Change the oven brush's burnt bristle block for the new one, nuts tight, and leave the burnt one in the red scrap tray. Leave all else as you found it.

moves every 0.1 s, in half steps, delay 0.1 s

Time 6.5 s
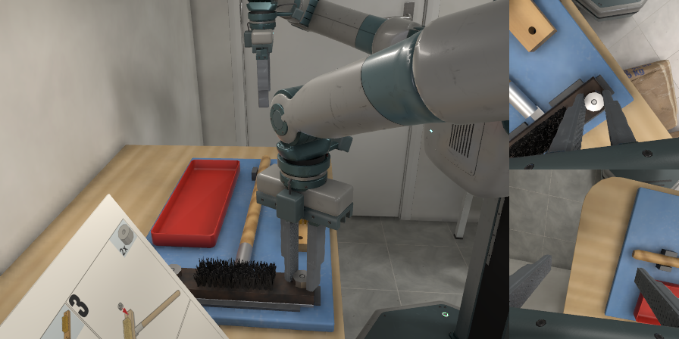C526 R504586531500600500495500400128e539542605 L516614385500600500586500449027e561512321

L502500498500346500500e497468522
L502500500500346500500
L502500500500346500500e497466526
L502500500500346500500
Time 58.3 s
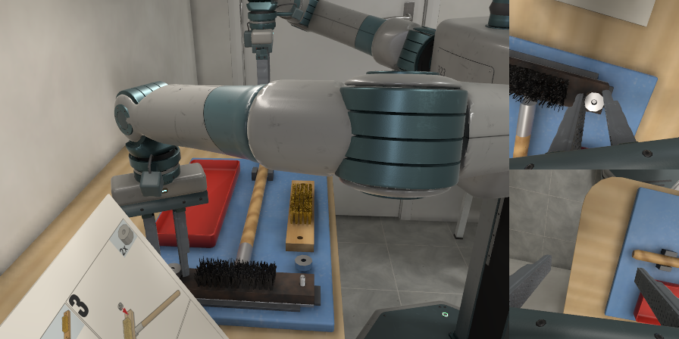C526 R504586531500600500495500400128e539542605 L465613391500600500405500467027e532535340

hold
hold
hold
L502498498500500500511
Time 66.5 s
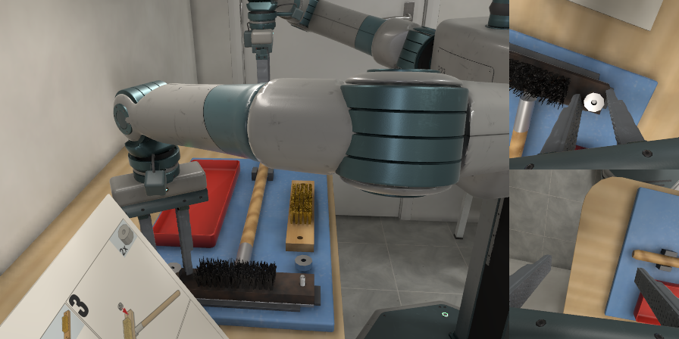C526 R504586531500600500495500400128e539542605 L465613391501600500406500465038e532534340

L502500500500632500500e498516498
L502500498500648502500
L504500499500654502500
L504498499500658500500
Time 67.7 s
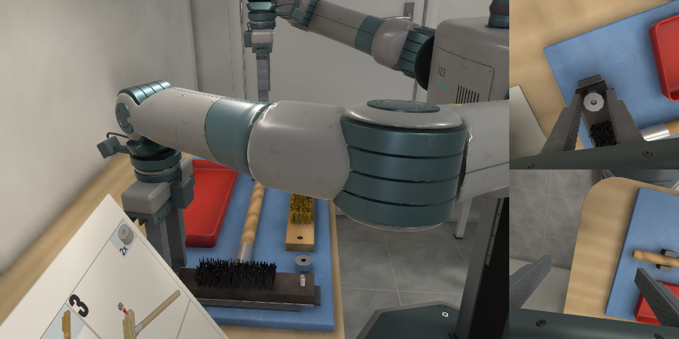C526 R504586531500600500495500400128e539542605 L465613391500600500539500592038e532541338

L502498498500658500500e496510503
L502498498500658500500
L502498498500658500500
L502498500500660500500
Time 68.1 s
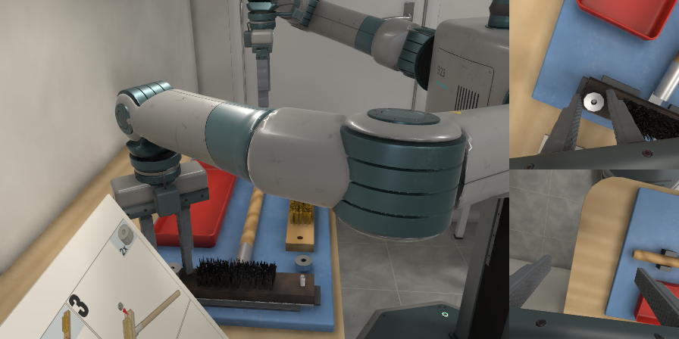C526 R504586531500600500495500400128e539542605 L465613391500600500594500534038e532543337

L502500498500660500500
L502500498500660500500
L502498498500658500500e496510503
L502498500500658500500
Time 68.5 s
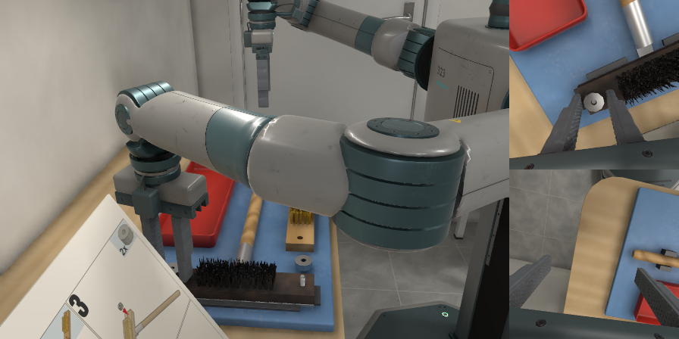C526 R504586531500600500495500400128e539542605 L465613391500600500588500452038e532545337

L502498500500658500500
L502498500500658500500
L502498498500658500500
L502498498500648500500e495504505
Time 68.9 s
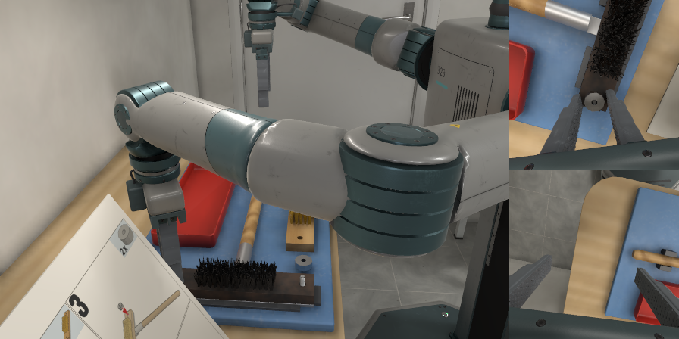C526 R504586531500600500495500400128e539542605 L465613391500600500524500403038e532546337

L502498498500608500500
hold
hold
L502498500500510500479
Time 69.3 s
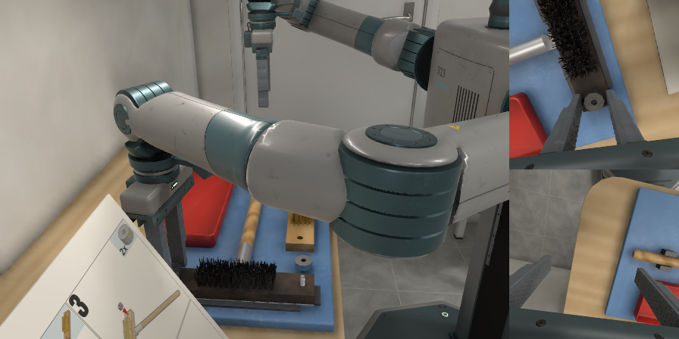C526 R504586531500600500495500400128e539542605 L465613391500600500469500405038e532547337

hold
hold
hold
L502500498500488500500
L502498498500448500500
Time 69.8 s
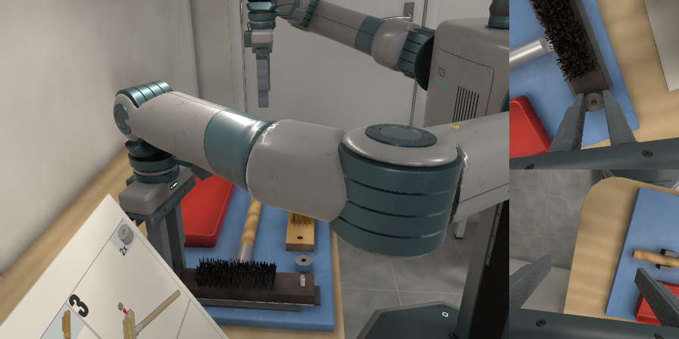C526 R504586531500600500495500400128e539542605 L465613391501600500466500406027e532547337

L502498498500404500500
L502498498500368500500
L502498498500352500500
L502498498500346500500
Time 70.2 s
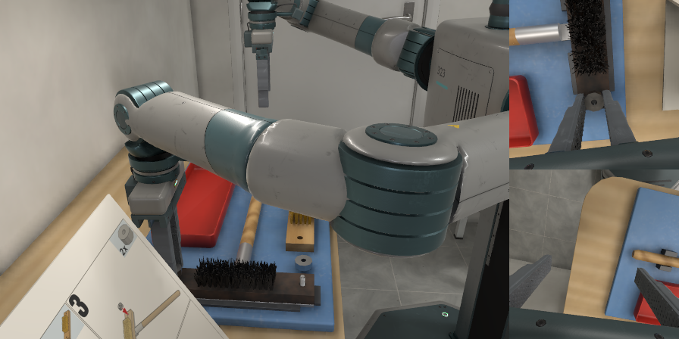C526 R504586531500600500495500400128e539542605 L465613391500600500503500400027e532547337

L502498498500344500500e498492504
L502498498500342500500
L502498498500342500500
L502498498500340500500
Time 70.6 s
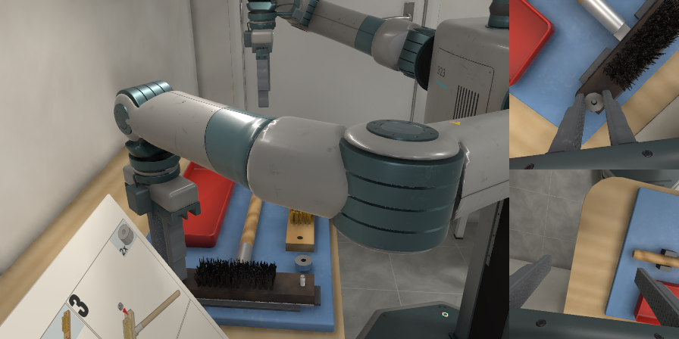C526 R504586531500600500495500400128e539542605 L465613391500600500575500434027e532545337

L502498498500340500500e497488506
L502498498500340500500
L502498498500342500500
L502498498500342500500
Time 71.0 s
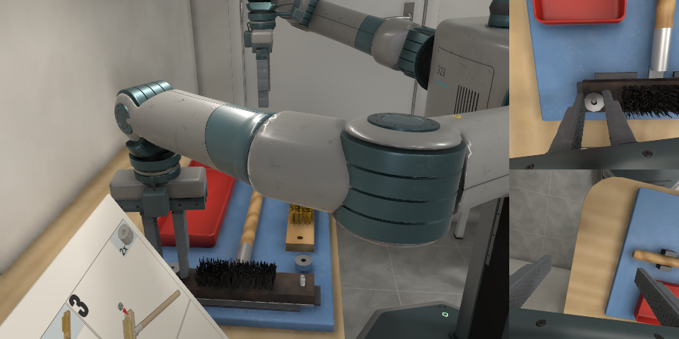C526 R504586531500600500495500400128e539542605 L465613391500600500599500512027e532544337

L502498498500342500500
L502498498500342500500e497486508
L502498498500342500500
L502498498500342500500
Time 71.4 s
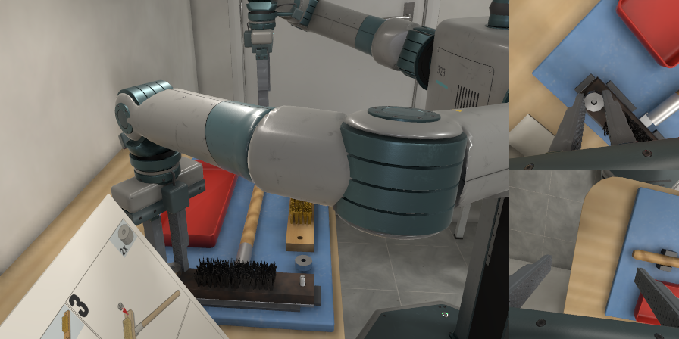C526 R504586531500600500495500400128e539542605 L465613391500600500558500581027e532542337

L502498498500340500500
L502498498500340500500
L504498499500340500500e497484508
L504498499500342500500
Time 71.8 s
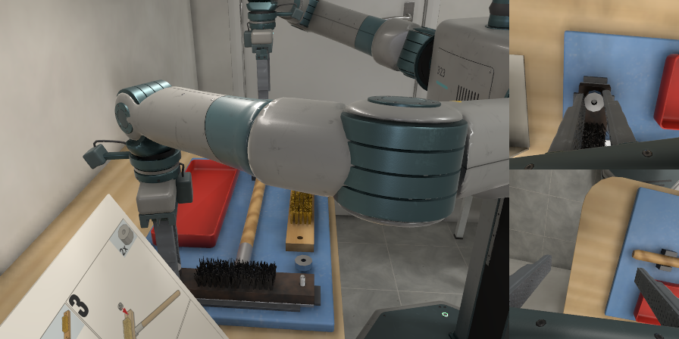C526 R504586531500600500495500400128e539542605 L465613391500600500478500598027e532540338

L504498499500342500500
L504498499500342500500
L502498500500342500500
L502498500500342500500e497482512
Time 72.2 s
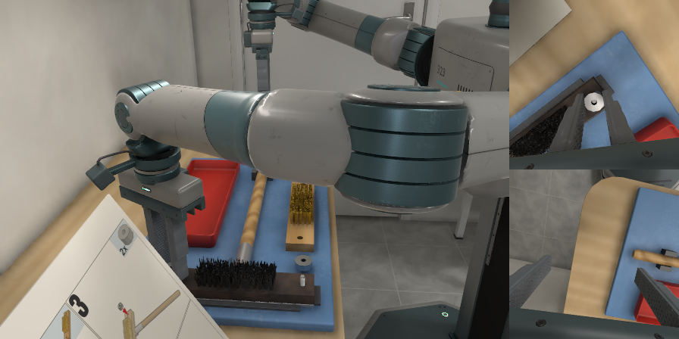C526 R504586531500600500495500400128e539542605 L465613391500600500413500550027e532537339

L502498500500352500500
L502498500500392500500
hold
L502498498500472500500
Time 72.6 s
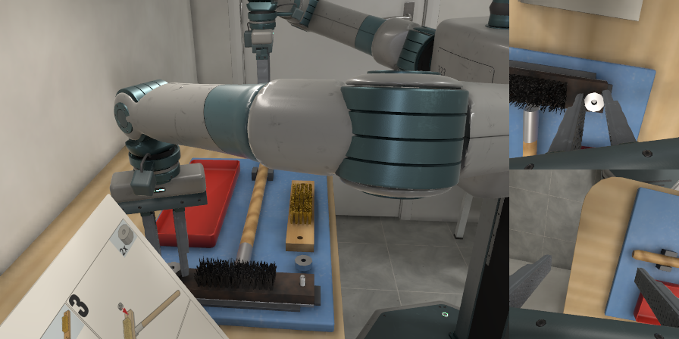C526 R504586531500600500495500400128e539542605 L465613391500600500403500475027e532534340

hold
hold
hold
hold
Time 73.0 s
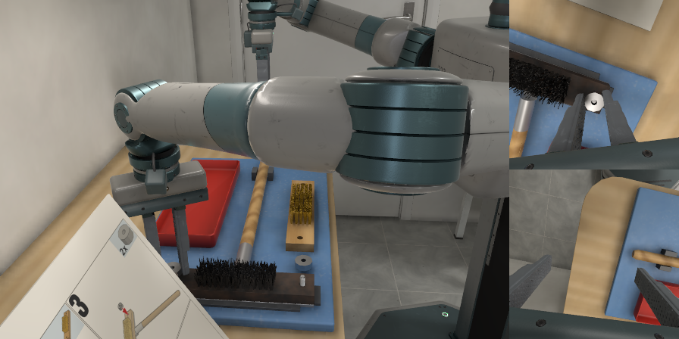C526 R504586531500600500495500400128e539542605 L465613391500600500407500463027e532534340

L502500500500500500511
hold
hold
L502498498
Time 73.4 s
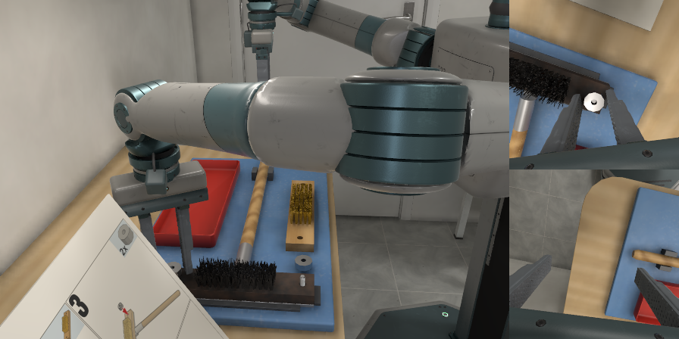C526 R504586531500600500495500400128e539542605 L465613391500600500407500463038e532534340

L502498498500510500500
L502498498500548500500
L502498498500590500500
L502498498500624500500
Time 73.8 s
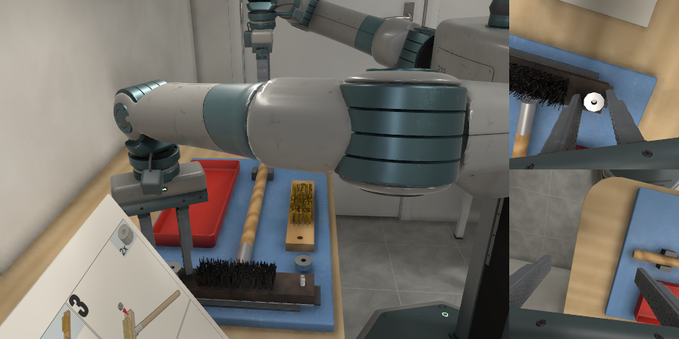C526 R504586531500600500495500400128e539542605 L465613391501600500403500474038e532534340

L502498498500640500500
L504498499500646500500e498516498
L502498500502648500500
L502498500502648500500
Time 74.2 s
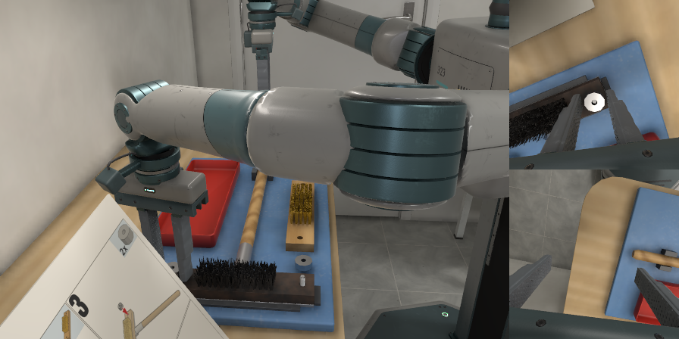C526 R504586531500600500495500400128e539542605 L465613391500600499410501544038e532537339

L502498500502648500500
L502500498500648500500
L502500498500650500500e498512500
L502498498500650502500
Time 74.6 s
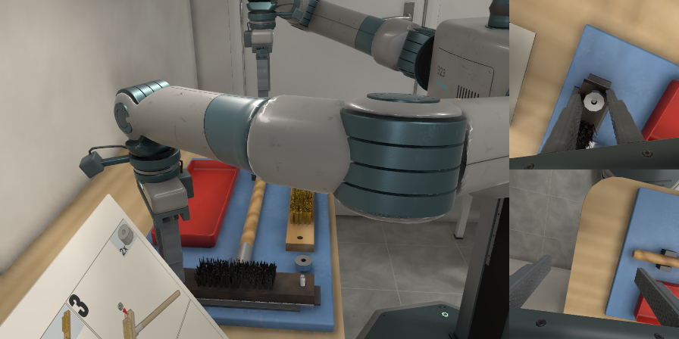C526 R504586531500600500495500400128e539542605 L465613391500600500467500595038e532539338

L502498498502650502500
L502498500500648500500
L502498498500648500500
L502498500500648500500
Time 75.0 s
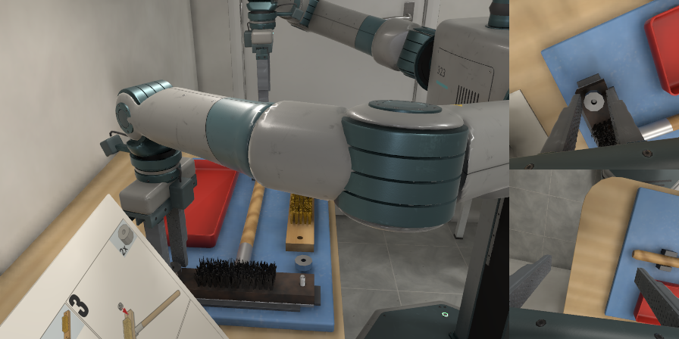C526 R504586531500600500495500400128e539542605 L465613391500600500544500590038e532541338

L502498498500648500500
L502498498500648500500e496510503
L502498498500650500500
L502500498500650500500
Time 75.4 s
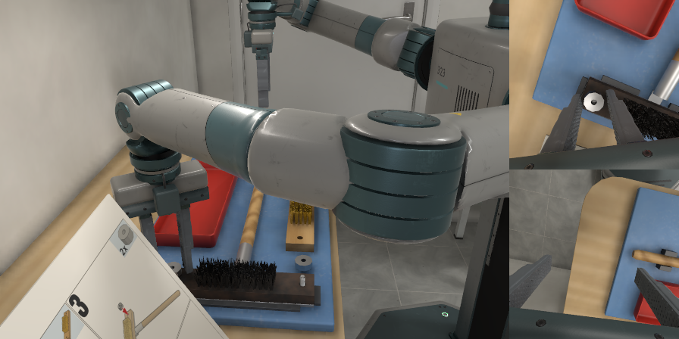C526 R504586531500600500495500400128e539542605 L465613391500600500595500533038e532543337

L502500500500650500500
L502500498500648500500
L502498500500648500500
L502498498500648500500e496508503
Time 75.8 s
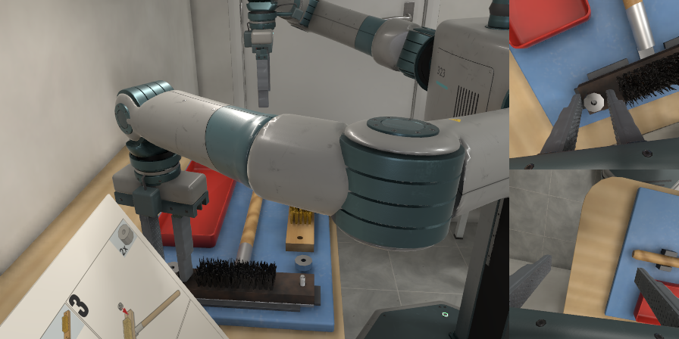C526 R504586531500600500495500400128e539542605 L465613391500600500590500456038e532545337

L502498498500640500500
L502498498500602500500
hold
hold
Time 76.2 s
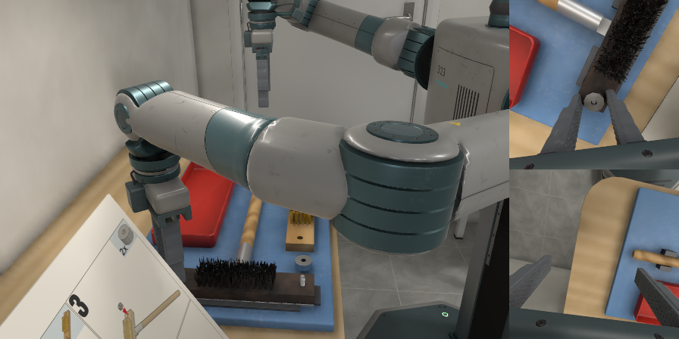C526 R504586531500600500495500400128e539542605 L465613391500600500543500410038e532546337

L502498500500508500479
hold
hold
hold
